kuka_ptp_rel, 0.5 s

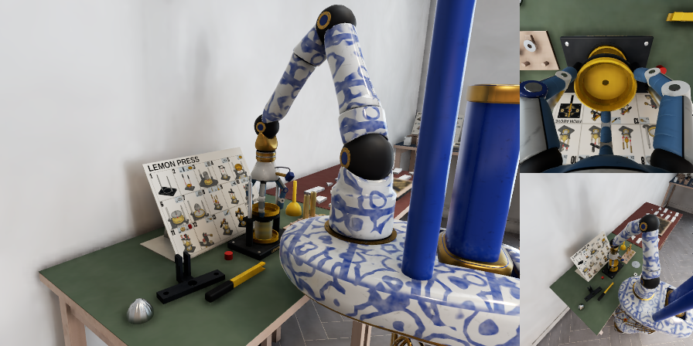R joints 54 25 28 128 -23 31 -53, 370 -175 126, 1 -1 -100, 71 71 0, 90, tips 0 -55 146, 45 26 146, -46 26 147. Torso joints 585. Base. Camera -20 778 493, 38 -89 -24, -92 -40 2

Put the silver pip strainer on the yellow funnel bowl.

PTP_REL {A1 3.04, A2 -1.40, A3 3.48, A4 -0.23, A5 0.27, A6 2.22, A7 -0.17}
GRIP(101.0)
SET_thumb({thumb_x 0.0, thumb_y -3.6, thumb_z 0.0})
SET_index({index_x 5.9, index_y 3.3, index_z 0.1})
SET_middle({middle_x -4.8, middle_y 3.6, middle_z 0.1})
